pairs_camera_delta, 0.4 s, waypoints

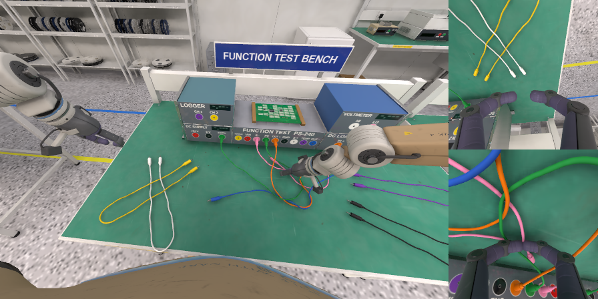R 254 88 611, -15 24 96, -94 25 -21, 0, tips 0 -7 130, 0 5 131. L -335 -16 456, 6 40 92, -98 -15 13, 19, tips 0 18 130, 0 -17 130. Base. Camera 1382, 0 -64 -77

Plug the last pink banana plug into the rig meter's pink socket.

R: position x=-9 y=+18 z=-55 rotation rx=+0.1 ry=+3.4 rz=+4.1 thumb thumb_x=+0 thumb_y=+18 thumb_z=-15 index index_x=+0 index_y=-28 index_z=-26 | L: position x=+0 y=+0 z=+0 grip=-1 thumb thumb_x=+0 thumb_y=+0 thumb_z=+0 index index_x=+0 index_y=+0 index_z=+0 | base forward=+0 left=+0 turn_left=+0.0
